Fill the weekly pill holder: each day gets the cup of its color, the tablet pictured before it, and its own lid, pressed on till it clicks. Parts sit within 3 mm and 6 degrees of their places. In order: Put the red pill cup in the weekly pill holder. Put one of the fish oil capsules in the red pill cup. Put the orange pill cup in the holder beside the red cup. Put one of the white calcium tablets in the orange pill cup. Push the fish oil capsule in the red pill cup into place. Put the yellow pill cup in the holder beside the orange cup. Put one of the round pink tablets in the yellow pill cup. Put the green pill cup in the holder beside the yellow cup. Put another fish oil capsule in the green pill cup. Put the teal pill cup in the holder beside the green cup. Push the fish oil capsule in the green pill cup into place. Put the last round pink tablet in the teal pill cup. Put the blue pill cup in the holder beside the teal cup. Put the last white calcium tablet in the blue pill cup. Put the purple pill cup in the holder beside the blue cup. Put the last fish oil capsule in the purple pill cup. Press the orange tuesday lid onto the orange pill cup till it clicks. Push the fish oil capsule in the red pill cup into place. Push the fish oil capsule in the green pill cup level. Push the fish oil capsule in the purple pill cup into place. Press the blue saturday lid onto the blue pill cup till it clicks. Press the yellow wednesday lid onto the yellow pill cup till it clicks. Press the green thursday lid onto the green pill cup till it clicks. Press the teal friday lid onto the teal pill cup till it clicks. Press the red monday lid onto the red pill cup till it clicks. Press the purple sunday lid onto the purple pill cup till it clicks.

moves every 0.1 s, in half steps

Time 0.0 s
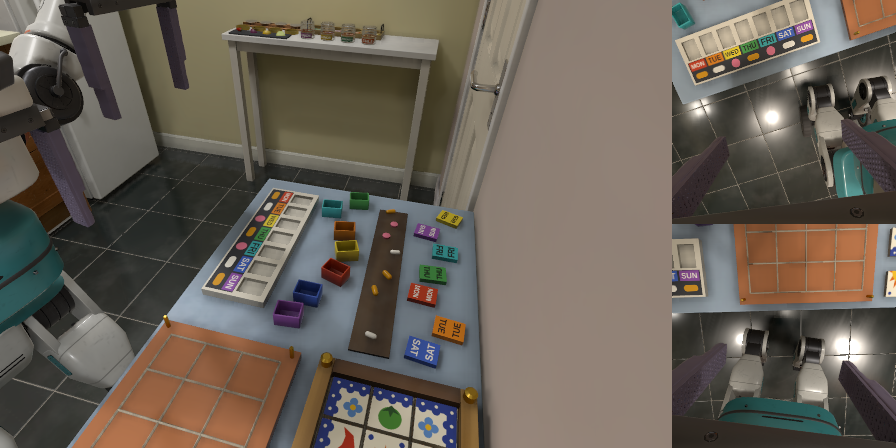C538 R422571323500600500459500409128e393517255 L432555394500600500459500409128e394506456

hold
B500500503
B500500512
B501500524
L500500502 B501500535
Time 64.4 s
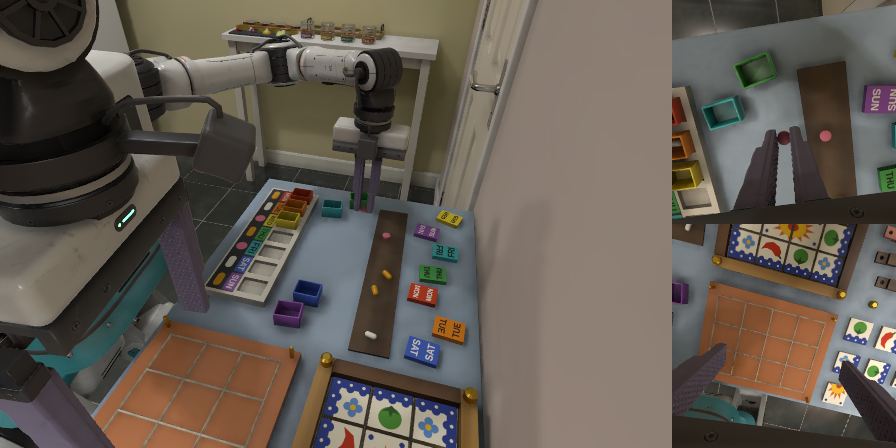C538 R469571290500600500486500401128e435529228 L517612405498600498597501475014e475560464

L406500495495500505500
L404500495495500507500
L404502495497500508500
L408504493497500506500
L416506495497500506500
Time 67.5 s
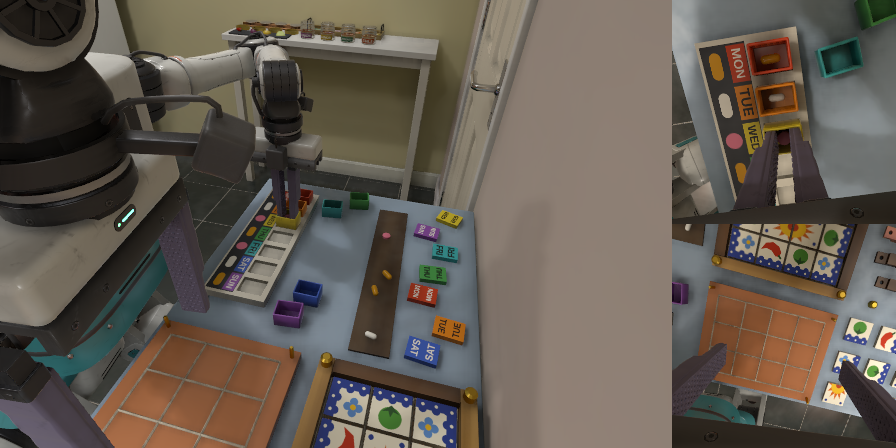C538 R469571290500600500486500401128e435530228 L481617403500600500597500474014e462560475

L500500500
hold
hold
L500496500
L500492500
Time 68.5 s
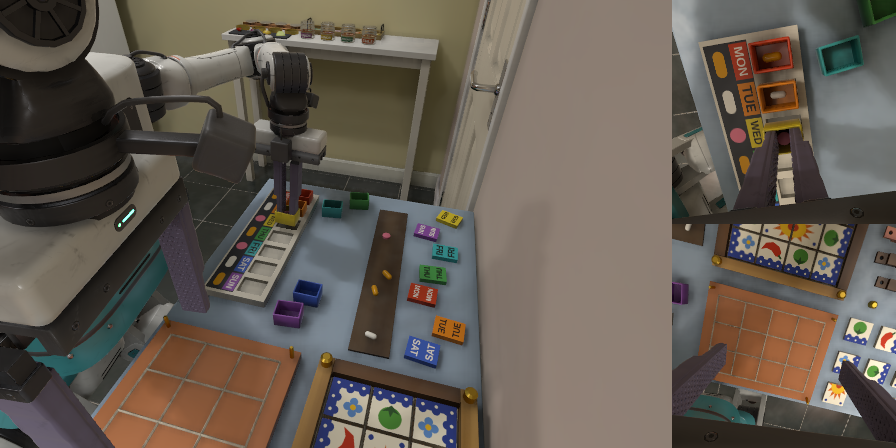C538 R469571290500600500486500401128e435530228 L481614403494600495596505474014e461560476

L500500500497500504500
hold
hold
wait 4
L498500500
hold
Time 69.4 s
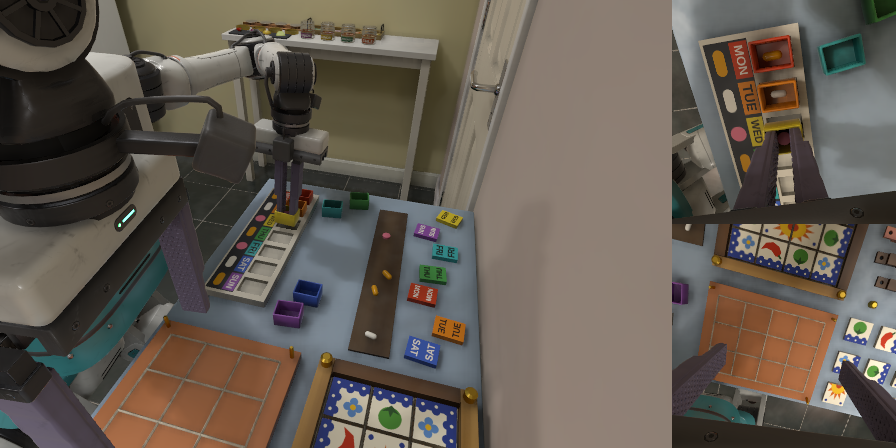C538 R469571290500600500486500401128e435530228 L481614403492599494596506474014e460560476

hold
hold
L502506502
L502510502
L502508502
L502506502
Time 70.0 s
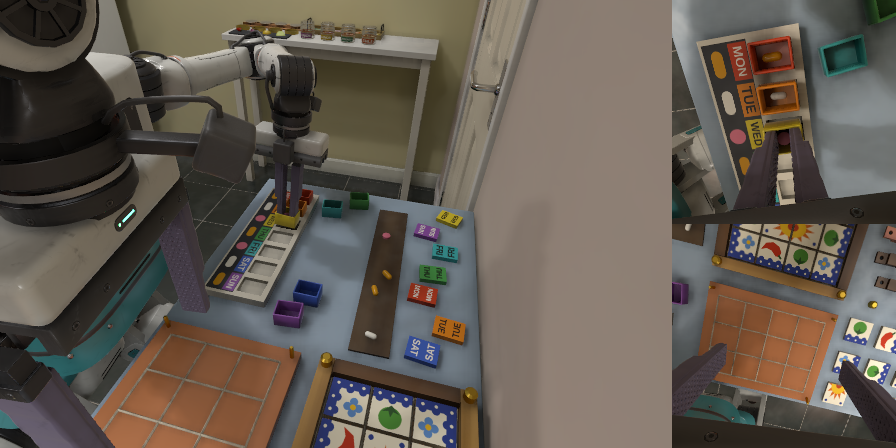C538 R469571290500600500486500401128e435530228 L481616403492599494596506474014e460560477

L502508502505500495500
L500510500510500489500
L500516500508500489500
L500522500505500493500
L500520500503500496500
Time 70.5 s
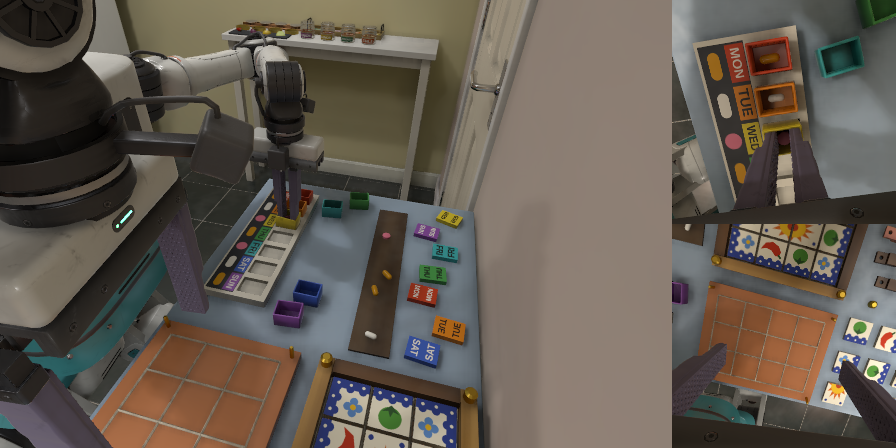C538 R468571290500600500486500401128e435530228 L482618403499600499597500474014e462561475

hold
L496514501
hold
L496510501
L496504501
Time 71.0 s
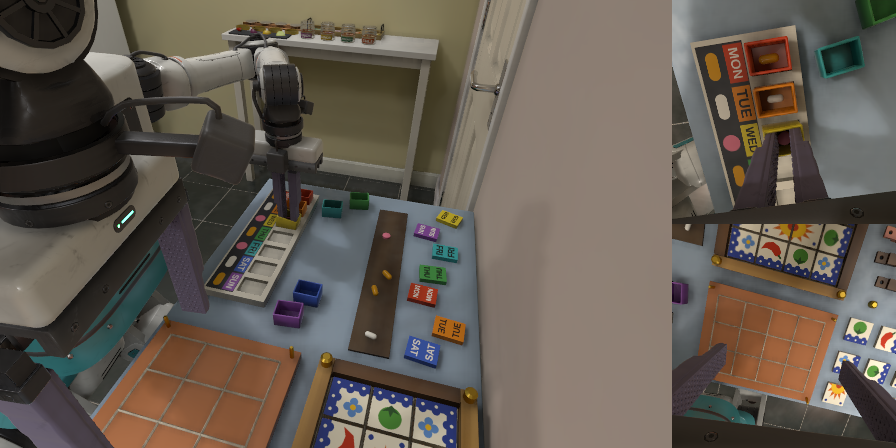C538 R469571290500600500486500401128e435530228 L482618403500600499597499474014e462561475

L498496502
L498492502
L500490502
L500494500
hold
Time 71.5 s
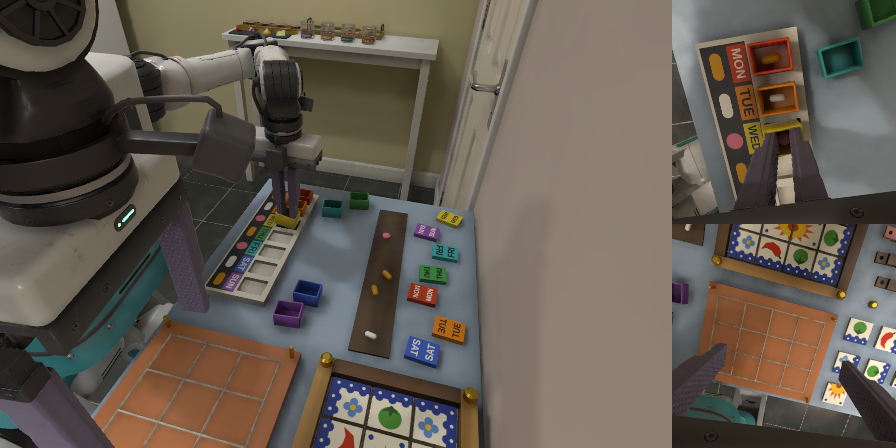C538 R469571290500600500486500401128e435530228 L481617403500600500597500474014e462561475

hold
L500494500
L500488500
L498488500497500504500
L498492500492500509500
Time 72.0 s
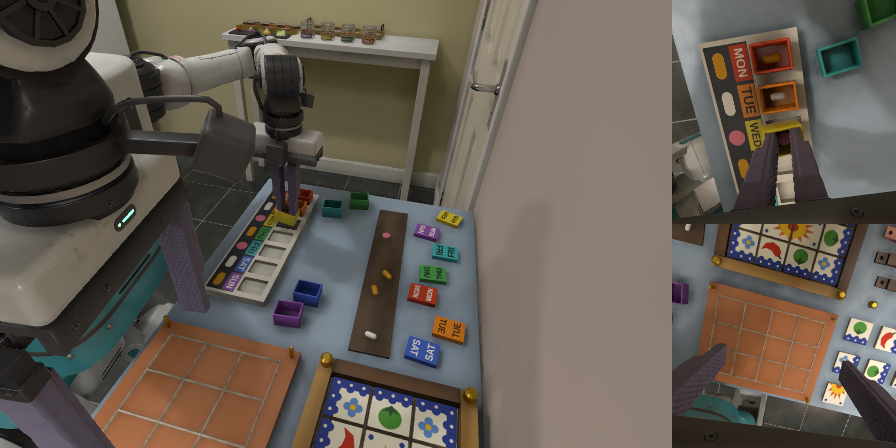C538 R469571290500600500486500401128e435530228 L481615403498600498597502474014e462560475

L498496500492500511500
L500498498492498509500
L500500498
hold
hold
hold
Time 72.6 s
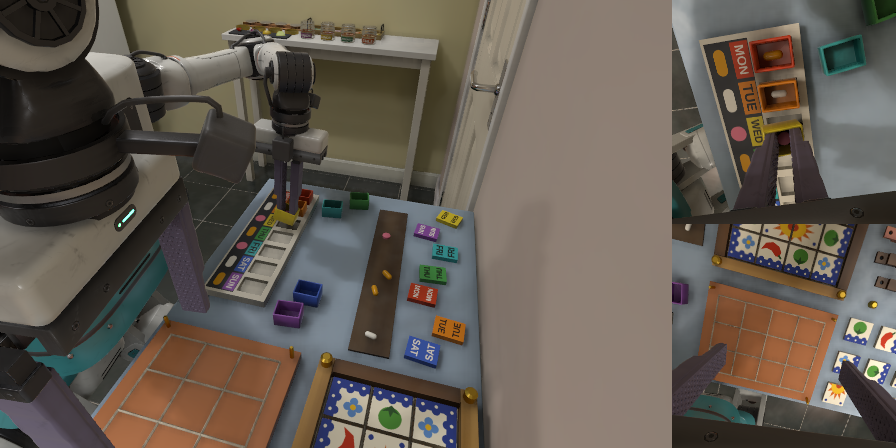C538 R469571290500600500486500401128e435530228 L481614403493600494597505475014e460560476

L500506500
L500512502500502502500
L502510502
L504504503502500498500
L502506502505500493500
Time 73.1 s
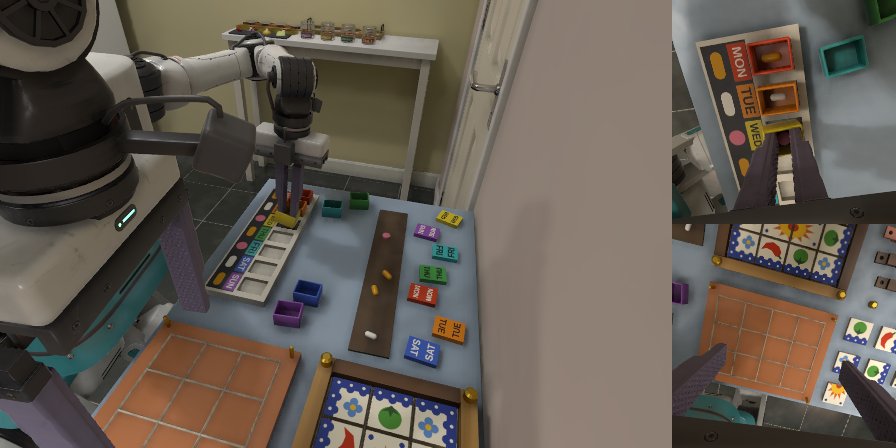C538 R469571290500600500486500401128e435530228 L481616403492600494596506474014e460561476

L500510500508500489500
L500516500508500491500
L500518500505500493500
L500512500
hold
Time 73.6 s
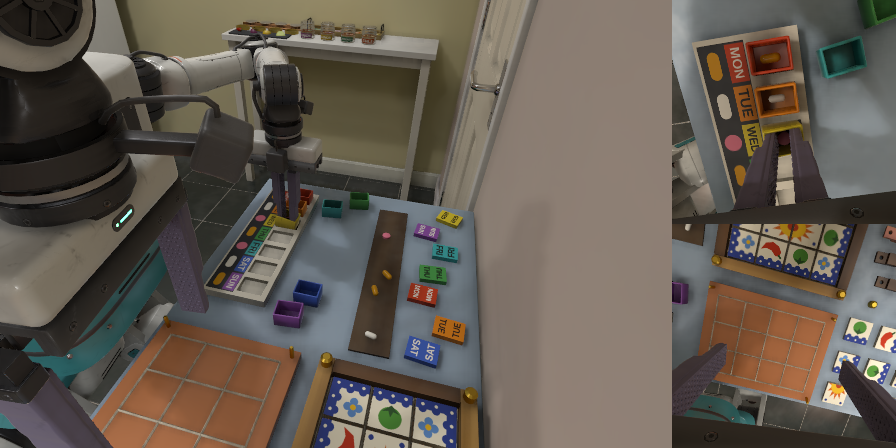C538 R468571290500600500486500401128e435530228 L481618403500600499597500474014e462561475

hold
L500504500
L500496502502500500500
L500492500
L500490500500500500500
hold
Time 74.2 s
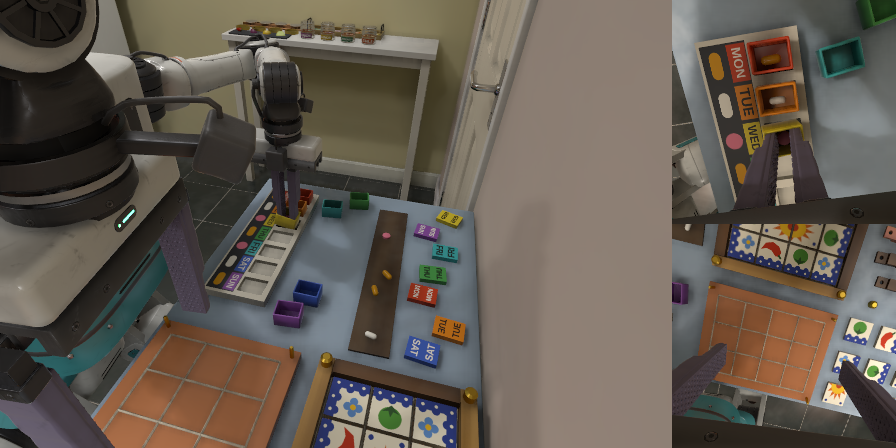C538 R469571290500600500486500401128e435530228 L481617403500600500597500474014e462561475

hold
hold
hold
hold
L504500499
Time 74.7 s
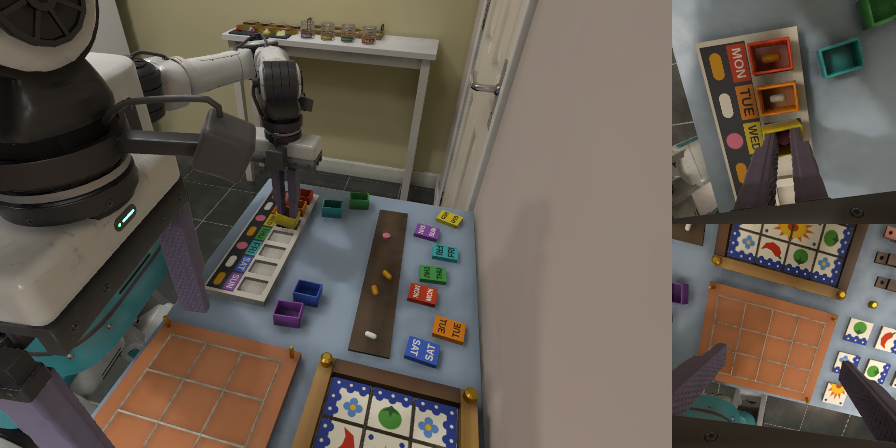C538 R469571290500600500486500401128e435530228 L481617403500600500597500474014e462561475

L506502499500498500500
L504506499
L500508500
L498508500
L498508502
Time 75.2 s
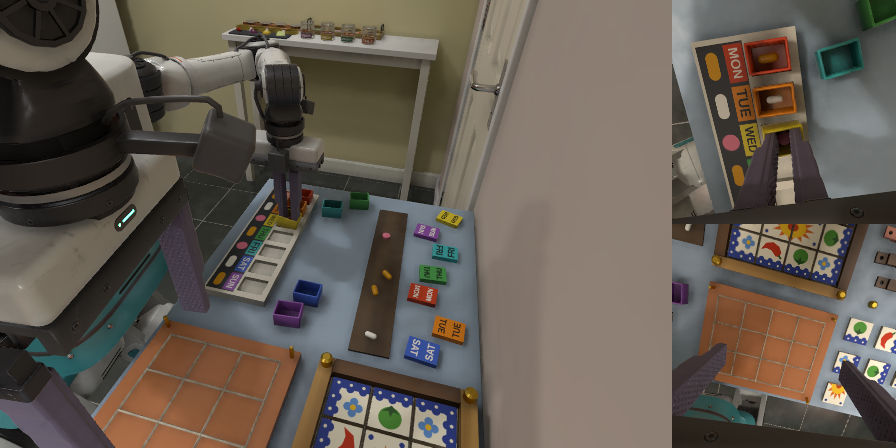C538 R469571290500600500486500401128e435530228 L482618403500600500597500475014e463562475

L498506502
L496508501
L496510501
L496512501
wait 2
L498504500e500494502
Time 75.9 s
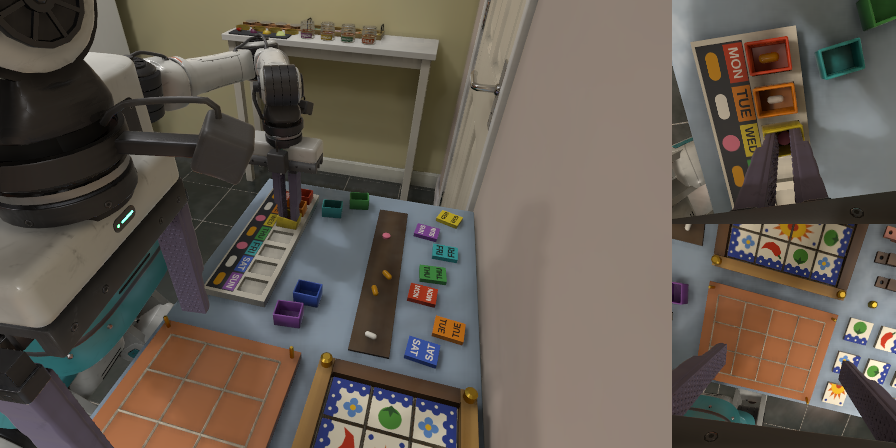C538 R469571290500600500486500401128e435530228 L482619403500600500597500475014e462562475

L500498500
L500498498499500496500
L500500498498500489500
L500502500498500489500
L500504502499500494490
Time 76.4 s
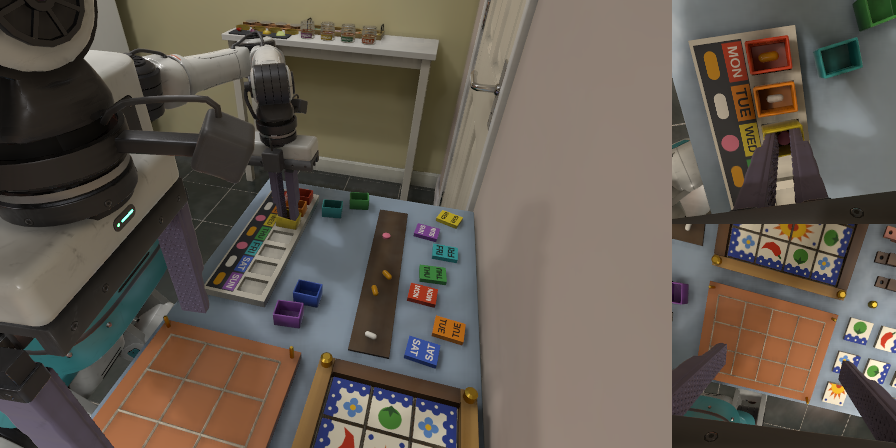C538 R469571290500600500486500401128e435529228 L482618403506600498597494475014e460561476

L500508502
L498510502
L498510502500500500500
hold
hold
hold
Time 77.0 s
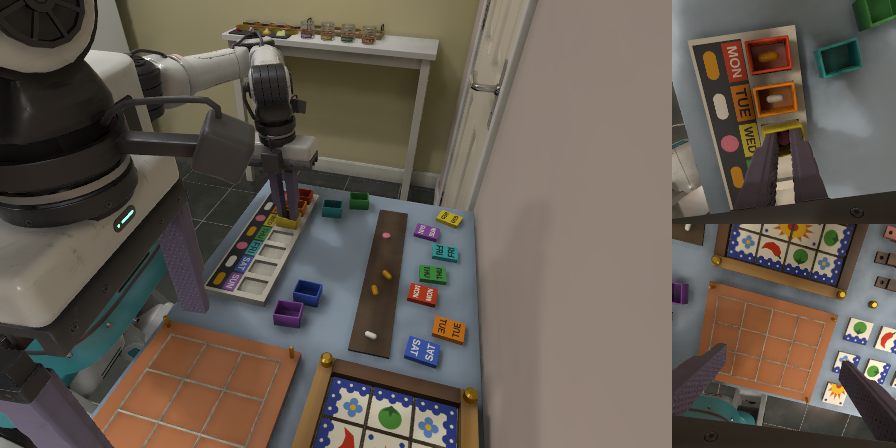C538 R469571290500600500486500401128e435529228 L482618403507600498597493475014e460561476

hold
L500502502
L500498502
L502498502
hold
L502502498
L502506500
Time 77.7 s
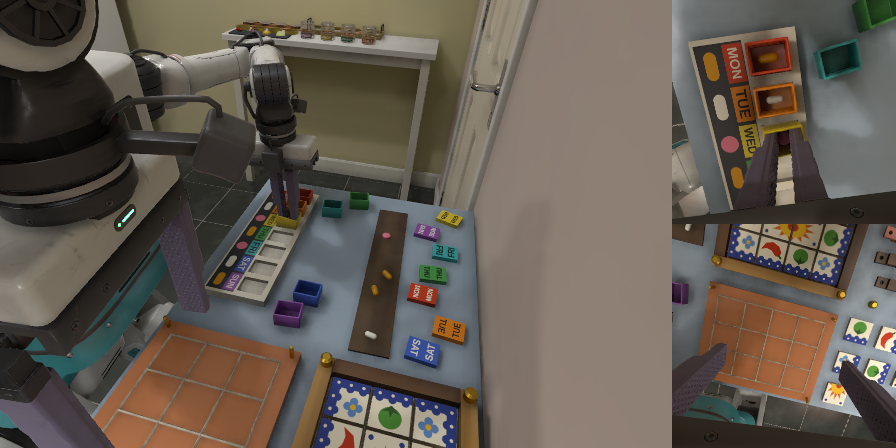C538 R469571290500600500486500401128e435529228 L482618403507600498597493475014e460561476

L500508500
L498506500
hold
hold
L498508502
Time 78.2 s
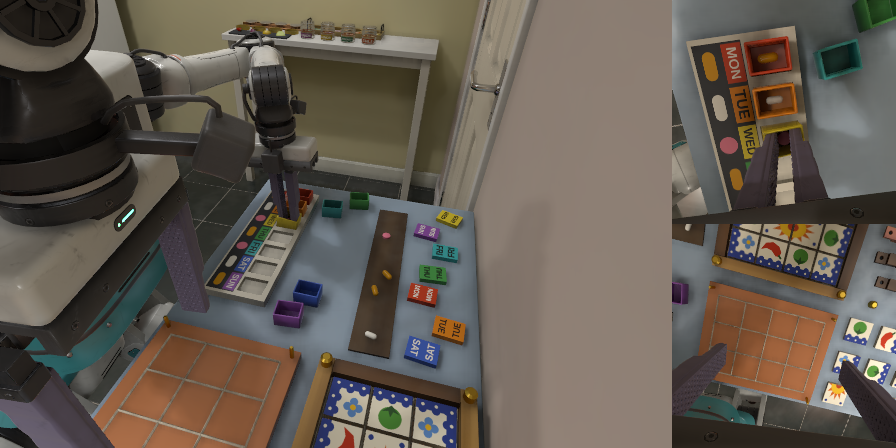C538 R469571290500600500486500401128e435529228 L482619403507600498597493475014e460561477

L496510501
L496512501501500504500
L498512502501500506500
L500508500
hold
